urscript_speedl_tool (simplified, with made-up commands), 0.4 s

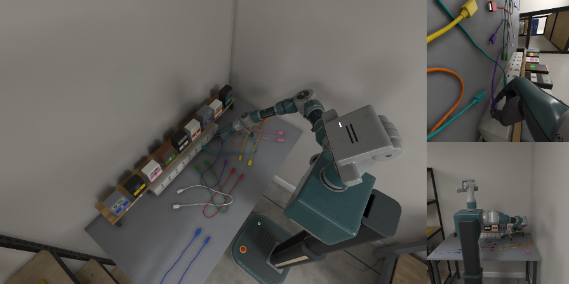R 30 1081 755, -60 69 41, -54 3 -84, 6, tips 15 32 124, 16 60 125, 7 45 62, -10 43 55, -22 42 51. Base. Camera 1119, 0 83 55, 100 0 0

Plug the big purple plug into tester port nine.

speedl(in_tool([-0.003, -0.006, 0.006, 0.03, 0.00, -0.01]), a=5)
rq_move(255)
set_thumb([0.000, -0.003, 0.001])
set_index([0.000, 0.000, 0.000])
set_middle([0.000, 0.000, 0.000])
set_ring([0.000, 0.000, 0.000])
set_little([0.000, 0.000, 0.000])
set_base([0.000, 0.000, 0.000])
